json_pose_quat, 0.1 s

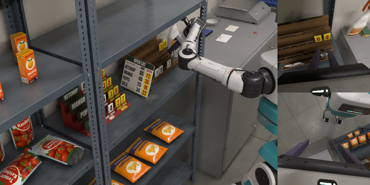R 334 -166 346, 0 0 -100, 0 100 0, 128. L 709 278 102, 59 27 -76, 46 -89 4, 31. Base. Camera -1036 1142 1040, 79 -30 -53, -37 -93 -3
{"right": {"position": [0.334, -0.166, 0.346], "rotation": [0.000, 0.000, -1.000, -0.001], "gripper": 0.128}, "left": {"position": [0.709, 0.278, 0.102], "rotation": [0.061, -0.910, -0.228, -0.341], "gripper": 0.031}, "base": [0.000, 0.000, 0.000]}

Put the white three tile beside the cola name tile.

{"right": {"rotation": [0.000, 0.000, -1.000, 0.000]}, "left": {"position": [0.697, 0.316, 0.110], "rotation": [0.040, -0.907, -0.235, -0.348], "gripper": 0.020}}
